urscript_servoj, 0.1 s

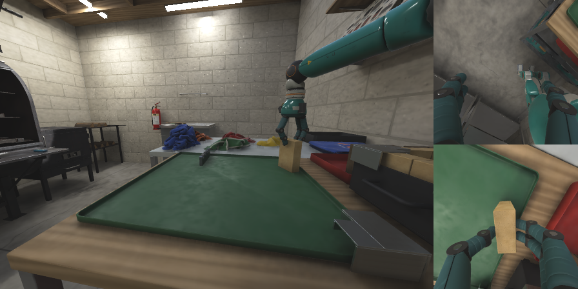R joints 103 84 -93 67 -73 81 -75, 542 -513 112, 0 0 -100, -21 -98 0, 26, tips 0 -22 145, 12 22 146, -12 22 147. L joints 112 114 -59 125 -55 108 -46, 301 364 303, 0 0 -100, 0 -100 0, 126, tips 0 75 145, 12 -74 147, -12 -74 147. Torso joints 435. Base. Head -26 12. Camera 187 -41 206, 88 -43 -20, -43 -90 0
servoj([1.7961, 1.4689, -1.6156, 1.1620, -1.2694, 1.4159, -1.3066]) # right
rq_move(201) # right
set_thumb([0.000, -0.022, 0.145]) # right
set_index([0.012, 0.022, 0.146]) # right
set_middle([-0.012, 0.022, 0.147]) # right
servoj([1.9623, 1.9858, -1.0316, 2.1730, -0.9652, 1.8808, -0.7994]) # left
rq_move(0) # left
set_thumb([0.000, 0.075, 0.145]) # left
set_index([0.012, -0.074, 0.147]) # left
set_middle([-0.012, -0.074, 0.147]) # left
set_torso([0.435])
set_base([0.000, 0.000, 0.0000])
set_head([-0.4490, 0.2015])

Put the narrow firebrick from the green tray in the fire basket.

servoj([1.7968, 1.4690, -1.6154, 1.1632, -1.2694, 1.4161, -1.3054]) # right
rq_move(233) # right
set_thumb([0.000, 0.011, 0.128]) # right
set_index([0.012, -0.006, 0.134]) # right
set_middle([-0.012, -0.007, 0.133]) # right
set_base([0.000, 0.000, -0.0003])
set_head([-0.4475, 0.2014])
